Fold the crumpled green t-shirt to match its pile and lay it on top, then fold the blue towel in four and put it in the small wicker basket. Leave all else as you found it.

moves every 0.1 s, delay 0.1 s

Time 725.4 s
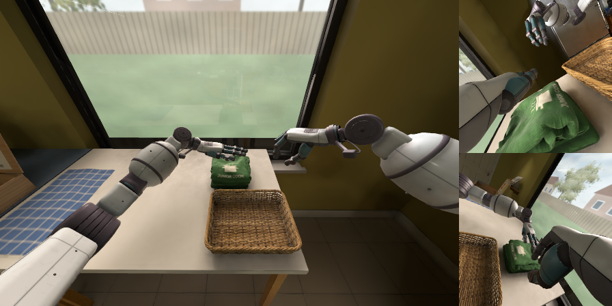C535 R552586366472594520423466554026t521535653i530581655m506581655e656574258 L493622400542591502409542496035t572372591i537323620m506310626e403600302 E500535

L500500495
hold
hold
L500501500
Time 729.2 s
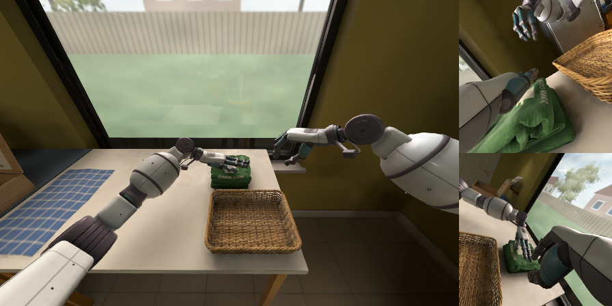C535 R552586366472594520423466554026t521535653i530581655m506581655e656574258 L495630393539592502408539495034t574373592i537323620m506312629e400604297 E500535

L484463510500496502500m500498497
L481461513500496502500m500497496
L478458516499495502500
L476457517499495502500
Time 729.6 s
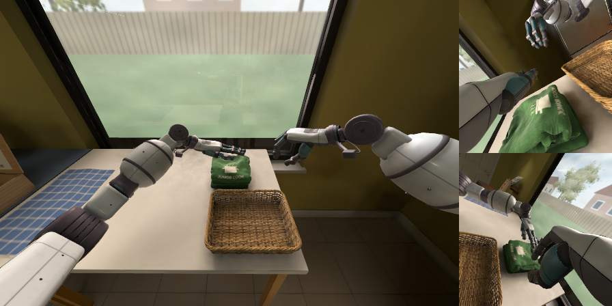C535 R552586366472594520423466554026t521535653i530581655m506581655e656574258 L489616397537593504408537490034t573372592i537323619m506313630e396598299 E500535

L479463514500497502500e491476509
L485472510500498501500
L492485506
hold
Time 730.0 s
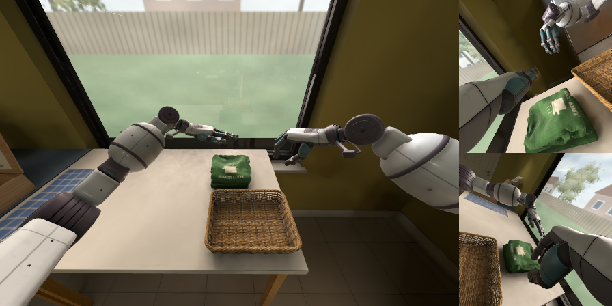C535 R552586366472594520423466554026t521535653i530581655m506581655e656574258 L480600403534594505407534485034t573372592i537323619m506313629e393588303 E500535

hold
hold
Lm500498497
Lt512509505i499506507m500503503
Lt527538524i496519519m500512509
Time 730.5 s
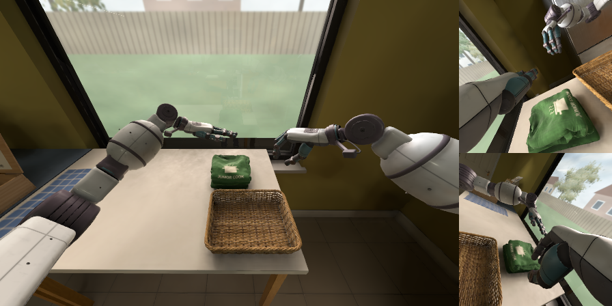C535 R552586366472594520423466554026t521535653i530581655m506581655e656574258 L480599404534594506407534485034t573372592i537323619m506313630e393588303 E500535

Lt518575546i494530525m499529518
Lt478603556i494539526m499546519
Lt430606539m499542513
Lt430574517m500526505
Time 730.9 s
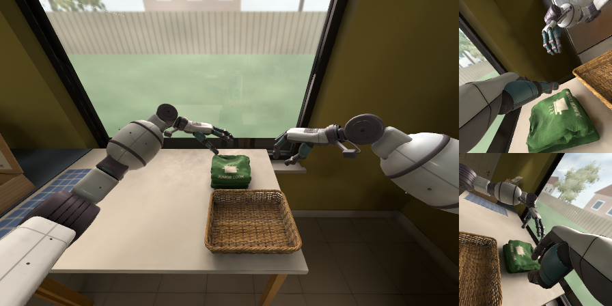C535 R552586366472594520423466554026t521535653i530581655m506581655e656574258 L480599404534594506407534485082t584457645i531358648m506353652e393588303 E500535

Lt455536500i499507503
Lt484514496
R500500501t500498500i500502500m500502500 L499500500t494500499i500507502m500503500
R499501505500499500500t500495500i500505500m500505500 L498500501t497495500i500510501m500506500
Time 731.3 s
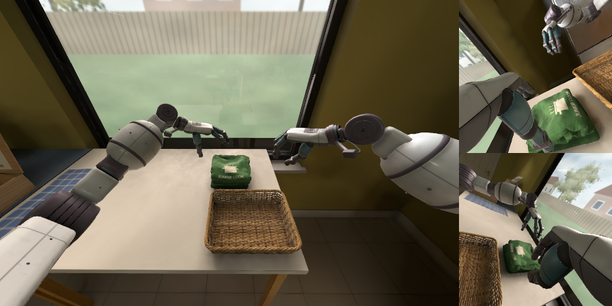C535 R552586366472594520423466554026t521535653i530581655m506581655e656574258 L480599404534594506407534485119t524511652i530369653m506369654e393588303 E500535

R496501510500498500500 L497500502500499501500t498490501i500512501m500509500
R494503516500497499500 L496501504t499489501i500511500m500510501
R492504520500496499500 L495501505t499489500i500510500m500511500
R492504522499496499500 L495501506500499501500t500489500i500510500m500511500
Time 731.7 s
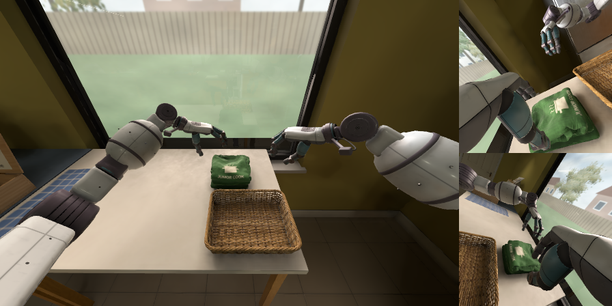C535 R550587371472594519421466552036t521530653i530586655m506586655e652577265 L478599405533594506407534484098t522501653i530384655m506380655e393587304 E500535

R491505521499496499500 L496501506t500489500i500510500m500511500
R491505521500496499500 L496501505t500489500i500511500m500511500
R491506521500496499500 L497501505500499501500t500489500i500511500m500511500
R491506520500496498500e484501521 L497501505t500490500i500511500m500511500
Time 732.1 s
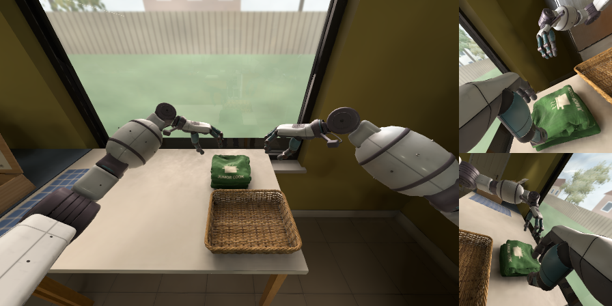C535 R547589379472595516418468547036t521530653i530586655m506586655e646579272 L476599407532595506407533483075t521489653i530396655m506392654e393586304 E500535

R490506520500497498500 L498502505500499501500t500491500i500511500m500511500
R490506519500497499500 L498503506t500491500i500511500m500511500
R490507519500496499500 L499503506500499501500t500491500i500505500m500511500
R491507519500496499500 L499503506t500493500i500504500m500505500
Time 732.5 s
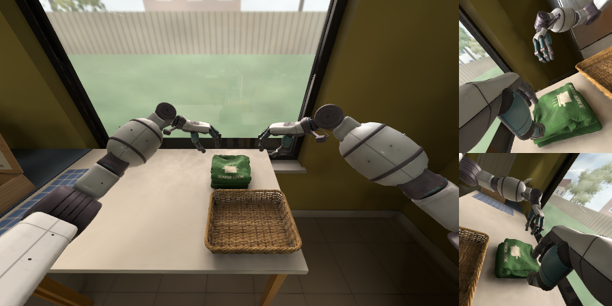C535 R543592387473595514415470543036t521530653i530586655m506586655e639581281 L475600410531595506407531482049t521477653i530410655m506406654e394585305 E500535

R490507519499496499500 L499503505500499501500t500498500m500505500
R489507519500496499500 L499503505t500501500m500501500
R489508518500496499500 L499503506500499501500t500496499i500504499m500503499
R490508518500497498500 L500503506t500499500i500501500m500501500
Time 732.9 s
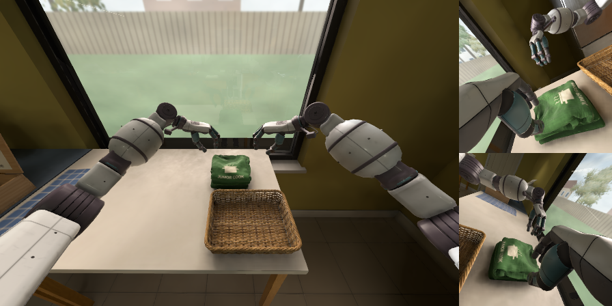C535 R538595395473596511412471537036t521530653i530586655m506586655e630582289 L475601412530595507407530480039t521472653i530413655m506413654e396585306 E500535

R490508518500497498500 L500503506500499501500t500497500i500502500
R489509517500497499500 L501504505t500495499i500503500m500502500
R488509516500497499500 L502505505500499501500t500500501i500499500m500500501
R488509516500497499500 L502505506t500501500m500499500
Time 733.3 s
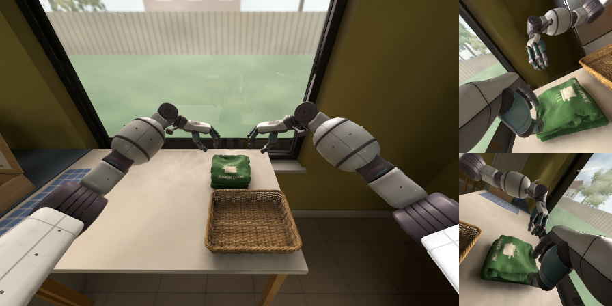C535 R534599403474596509409473533036t521530653i530586655m506586655e621582297 L475603415528596507407529479034t521469653i530416654m506414654e398584308 E500535

R488510516500497498500e482495515 L503505506499500502500m500499500
R488512516500498498500 L504507506
R489511516500498499500 L504508506500499501500
R488512515500497499500 L505508506500499501500
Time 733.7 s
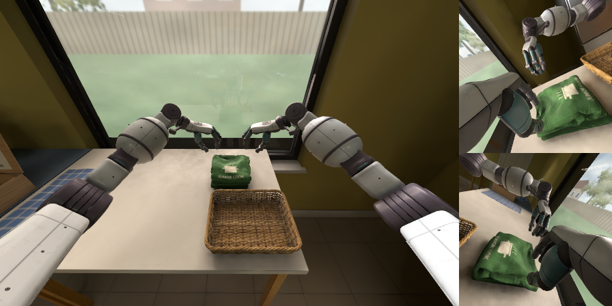C535 R529603410476597508408475529036t521530653i530586655m506586655e613581303 L476605417526596506406527479035t521470653i530414655m506414654e401583310 E500535

R487512515500497498500 L505508506
R487512515500498498500 L506509506500500502500
R488512514500498499500 L506510506
R490510511500498499500 L506507505500499501500
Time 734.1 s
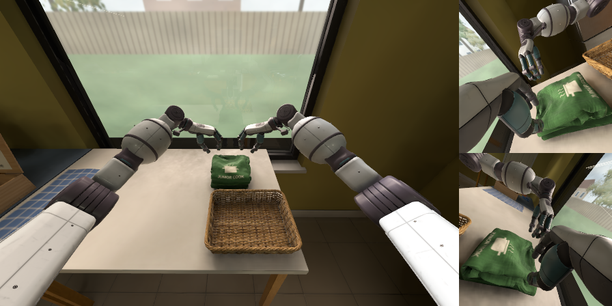C535 R524608416477597506406477525036t521530653i530586655m506586655e603580309 L478609420525597506406525478036t521470653i530414655m506414654e404583311 E500535

R492508508 L504505503
hold
hold
hold
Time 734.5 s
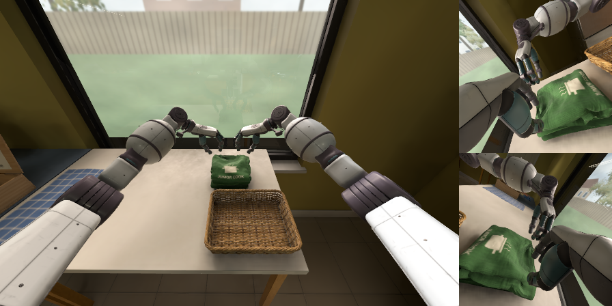C535 R520611420478597505405477523036t521530653i530586655m506586655e597580312 L480612421524597506406525477036t521470653i530414655m506414654e407583312 E500535

R500500500500499500500
hold
hold
R500503501 L500503500
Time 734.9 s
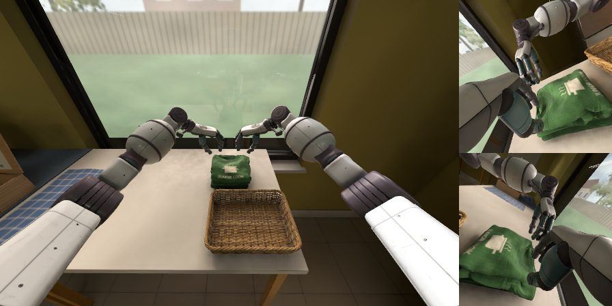C535 R520611420478597505405477522036t521530653i530586655m506586655e597580312 L480612421524597506406525477036t521470653i530414655m506414654e406583312 E500535

R500507501 L501507500500500501500
R499512502500500499500 L502511500
R499514503 L501514499e499502499
R498515503 L501515499
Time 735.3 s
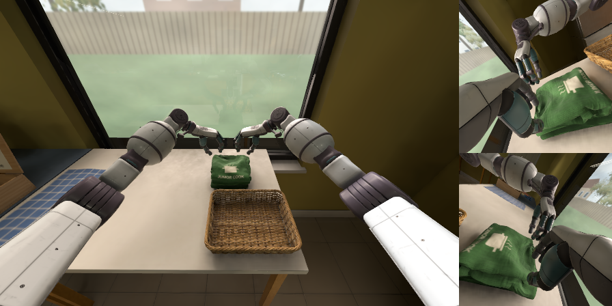C535 R520615421479598505405478522036t521530653i530586655m506586655e595581312 L480615421523597506406524477036t521470653i530414655m506414654e407584312 E500535

R498515502 L501515499
R498516502500500499500 L502516499500500501500
R499515502 L501514499
R499512502 L501511499
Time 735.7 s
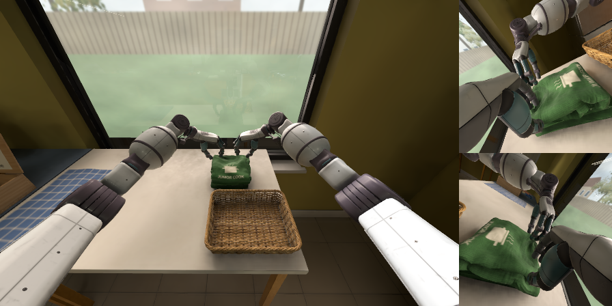C535 R519621421479598505405479522036t521530653i530586655m506586655e593582312 L480621421522597506405523477036t521470653i530414655m506414654e407586311 E500535

R499509501 L500508499
L500504500
R500501500
hold
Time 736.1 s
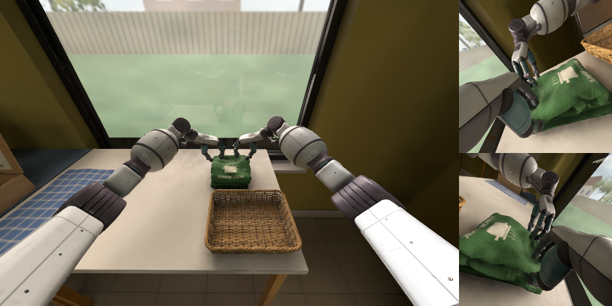C535 R519625422480598505405479522036t521530653i530586655m506586655e591584312 L481625421522597506405523477036t521470653i530414655m506414654e408588310 E500535

hold
hold
hold
hold
Lt500501500
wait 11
Rt500503500i500499500m500498500 Lt500499500i500501500m500501500
Rt500506500i500495500m500494500 Lt500496500i500505500m500505500
Rt500506500 L501501500
Rt500505500i500495500m500494500 Lt500496500i500505500m500505500
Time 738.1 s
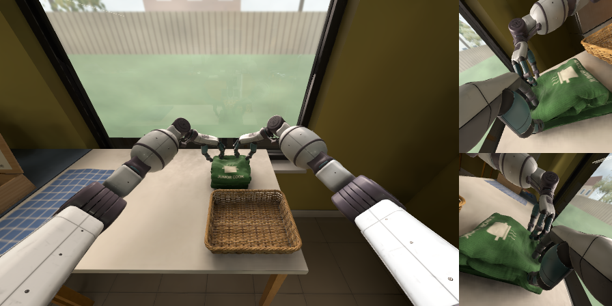C535 R519625422480598505405479522029t521533653i530584655m506583655e591584312 L481625421522597506405523477032t521469653i530416655m506416654e408588310 E500535

Rt500504500i500495500m500494500 Lt500496500i500505500m500505500
Rt500504500i500495500m500494500 Li500505500m500505500
Rt500504500i500495500m500494500 Lt500496500i500505500m500505500
Rt500505500i500495500m500494500 Lt500496500i500506500m500505500
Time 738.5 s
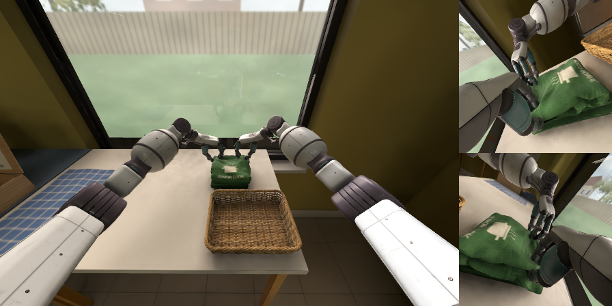C535 R519625422480598505405479522018t521538653i530577655m506575655e591584312 L481625421522597506405523477022t521465653i530422655m506422655e408588310 E500535

Rt500505500i500495500m500494500 Lt500496500i500506500m500505500
Rt500505500i500494500m500494500 Lt500501500i500506500m500505500
Rt500505500i500494500m500494500 Lt500501500i500507500m500505500
Rt500505500i500494500m500494500 Li500507500m500505500
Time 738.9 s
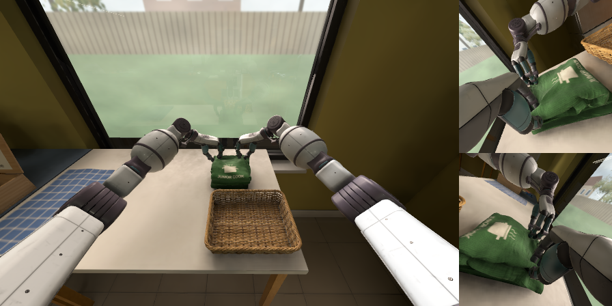C535 R519625422480598505405479522006t522544653i530571655m506568655e591584312 L481625421522597506405523477015t521463653i530428655m506428655e408588311 E500535

Rt500505500i500494500m500494500 Li500508499m500506500
Rt500506499i500493499m500495499 Li500509499m500506500
Rt500506500i500492499 Li500508499m500506500
Rt500507499 Lm500506500
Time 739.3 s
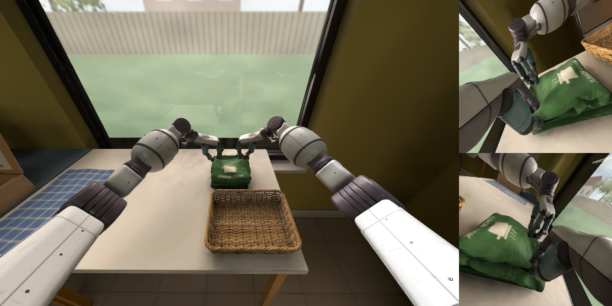C535 R519625422480598505405479522000t522547654i530567656m506562655e591584312 L481625421522597506405523477010t521464653i530434656m506434655e408588311 E500535

R500501500t501510497i499491497m500496498 Lt501489498i500508497m500504498
Rt502521492i499484494m501493496 Lt502479495i499513495m500506496
Rt503530488i498478491m501490495 Lt503470490i499518492m501509494
Lt502475492i499514494m501507496
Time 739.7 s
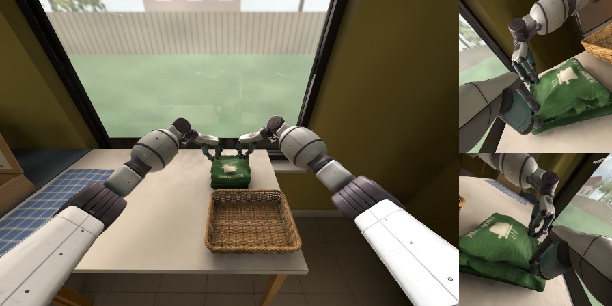C535 R519625422479598505405479522000t522548654i530566656m506560654e591584312 L481625421522597506405523477003t522462653i530440654m506437654e408588311 E500535

Lt502480495i500511496m501505498
R500501501i493481491 Lt502480494m500505498
R499501501i492482492 L501501500t502478493i500512495m500506497
L501502500t502477493m500507497
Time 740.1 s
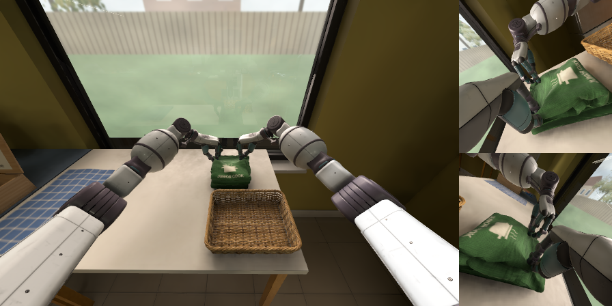C535 R519625422479598505405479522000t521557652i538561654m506558653e591584313 L481625421522597506405523477002t522461653i530440654m506438654e408588311 E500535

Rt503517492i491486494 Li499514494
R500501500 Lt502476492m501508496
L501502500t502474492i498514494
R499501500i496482492 Lt502473491m501508496
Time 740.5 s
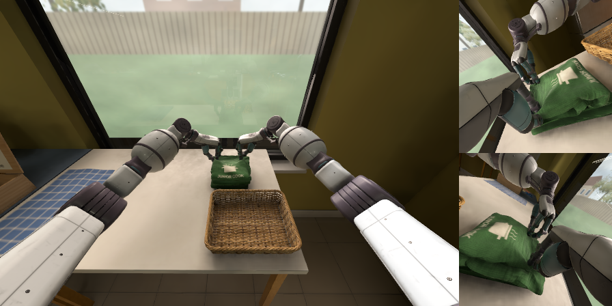C535 R518625422480598505405479522000t519562649i532563655m505560654e591584313 L481625421522597506405523477001t522461653i531440654m505439654e408588311 E500535

L501502500t502473491i496516493
R499501500i496482492 Lt501472491m501509496
L501502500t501472490
Ri494486493 Li492513494
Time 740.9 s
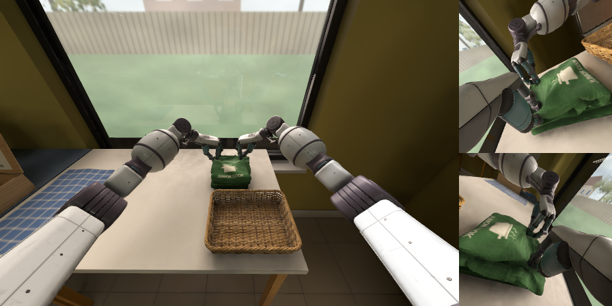C535 R518626422480598505405479522000t521562650i536559654m505559654e591584313 L481625421522597506405523477000t523459654i537442654m505440654e408588311 E500535

Ri493487494 L501502500t502471490
hold
Li497516493
Ri494485493
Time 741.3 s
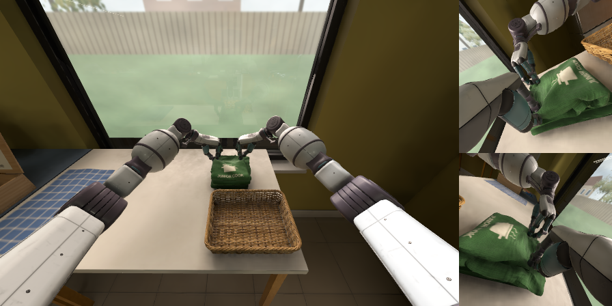C535 R518626422480598505405479522000t521562649i534560654m505559654e591584313 L481625421522597506405523477000t520459653i531440654m506440654e408588311 E500535

hold
Ri497483492 Lt506471490
R500498502t506514494 L501499502
R500494503e501494502 L501496503
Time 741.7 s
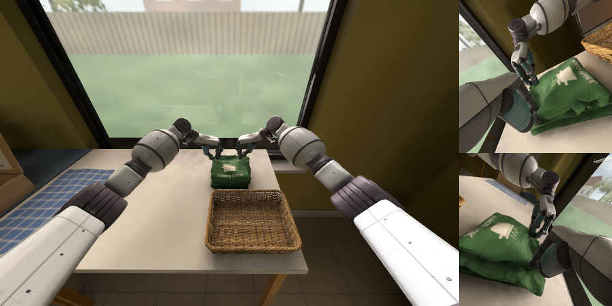C535 R518625422480598505405479522000t517562649i527561654m504562654e591584313 L481625421522597506405523477000t518459653i526439654m506440654e409588311 E500535

R500492503e502493502 L500493504
R500492503500500501500 L500492503500500499500
R500492503 L500491503
R500492503 L500492503
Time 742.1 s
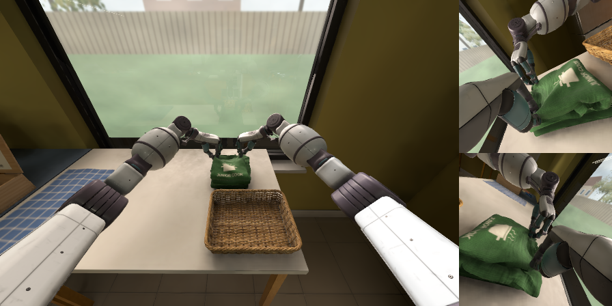C535 R518622423479598505405478522000t517562649i528561654m504562654e591582313 L481622422523597506406523477000t518459653i526439654m506440654e409586311 E500535

R500495502 L500494502
L500498501500500499500
Rt504489504i502503501m502503500 L500500500
hold
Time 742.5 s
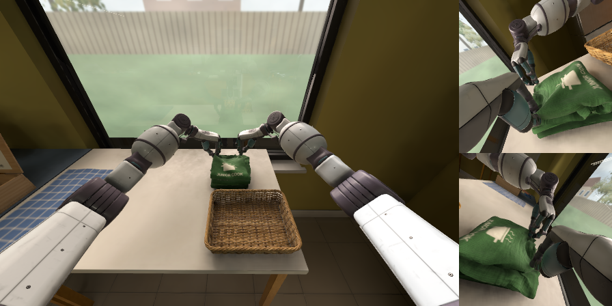C535 R518620424479598505405478522000t517562649i528561654m504562654e590580314 L481620423524597506406524477000t518459653i526439654m506440654e410585312 E500535

Rt504489504
Rt502491503i500500499m501501501
Rt501490503i500501500m500502501
Rt501488503i500502501
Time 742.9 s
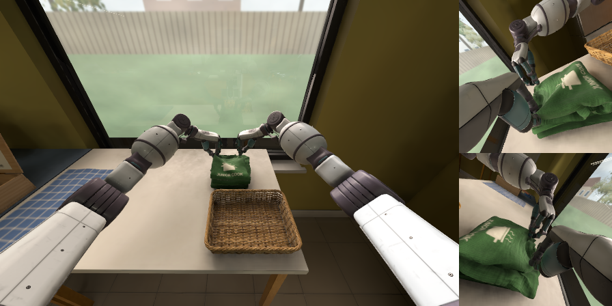C535 R518620424479598505405478522000t519563649i532563655m505563654e590580314 L482620423524597506406524477000t518459653i526439654m506440654e409585312 E500535

Rt500488502i500502501m499502501
Ri501502501
Rt499490502m499503502
Rt499490502i501503501m499504502
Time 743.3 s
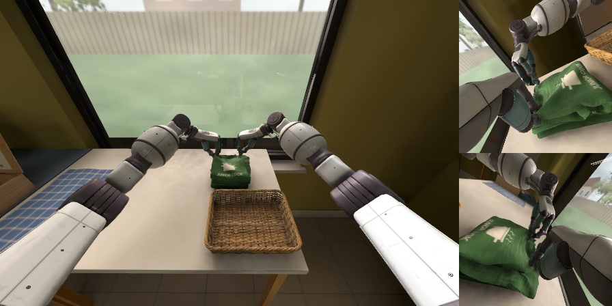C535 R518620424479598505405478522000t519561648i532562655m504561653e590580314 L482620422524597506406524477000t518459653i526439654m506440654e409585312 E500535

Ri501504501
Rt498490502i502505501m499505503
Rt498490502m498506503
Rt497490502i502506502
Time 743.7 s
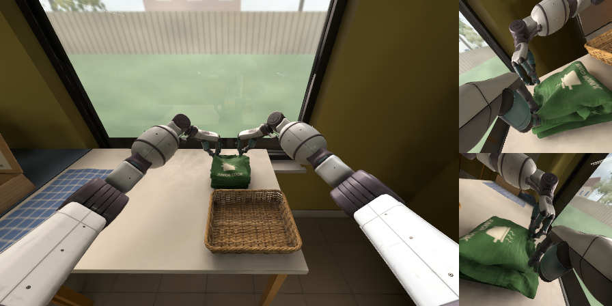C535 R518620424479598505405478522000t519560647i533561654m504561654e590580314 L482620422524597506406524477000t518459653i526439654m506440654e409585312 E500535

hold
Rt500502499i499497499m501499499
Rt503514496i498490496m502495497
Rt505523492i497484493m502491495
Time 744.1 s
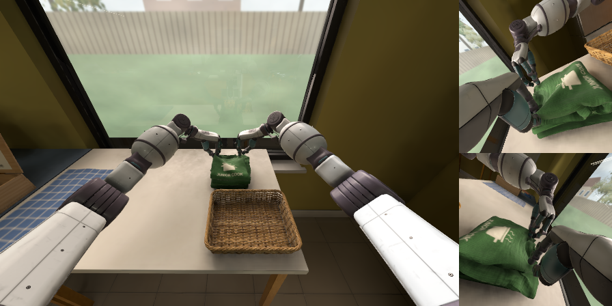C535 R518620424479598505405478522000t517554648i534563655m503565655e590580314 L482620422524597506406524477000t518459653i526439654m506440654e409585312 E500535

hold
Rt502509497i498495498m501495498
Rt500498501i498502501m502498499
Rt499490504i498507504m502501501
